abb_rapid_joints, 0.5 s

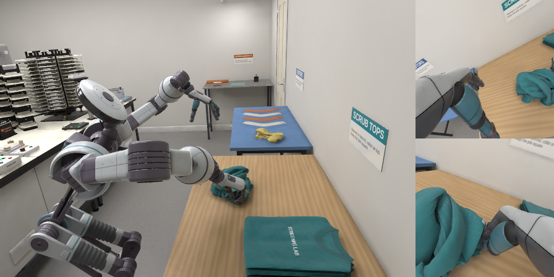R joints -24 136 47 122 52 -50 113, 734 -119 32, 6 25 -97, 98 -20 0, 0, tips 20 51 153, 31 64 155, 6 58 153. L joints 139 63 -66 123 82 -98 57, 633 252 337, 0 0 -100, -100 0 0, 119, tips 21 14 152, 30 -130 154, 6 -130 154. Torso joints 279. Base. Camera 553 -1234 763, 6 94 -35, 99 -9 -7
T_ROB_R: MoveAbsJ [-23.8,136.5,47.2,122.2,51.6,-50.5,112.5], vmax, fine, tool0;
T_ROB_R: g_MoveTo 0.0;
T_ROB_R: Set_thumb [20.0,51.3,153.1];
T_ROB_R: Set_index [31.2,64.2,155.5];
T_ROB_R: Set_middle [6.4,58.5,153.0];
T_ROB_L: MoveAbsJ [139.3,63.1,-66.3,123.0,82.3,-97.5,57.2], vmax, fine, tool0;
T_ROB_L: g_MoveTo 119.0;
T_ROB_L: Set_thumb [21.5,13.6,151.9];
T_ROB_L: Set_index [29.9,-129.6,153.6];
T_ROB_L: Set_middle [5.8,-130.1,154.5];
Set_torso [279.0];
Set_base [0.0,0.0,0.0];

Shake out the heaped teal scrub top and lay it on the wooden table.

T_ROB_R: MoveAbsJ [-17.0,136.2,47.4,123.7,56.4,-52.2,107.5], vmax, fine, tool0;
T_ROB_R: Set_thumb [25.8,86.5,135.9];
T_ROB_R: Set_index [27.8,37.4,142.9];
T_ROB_R: Set_middle [7.0,50.3,148.4];
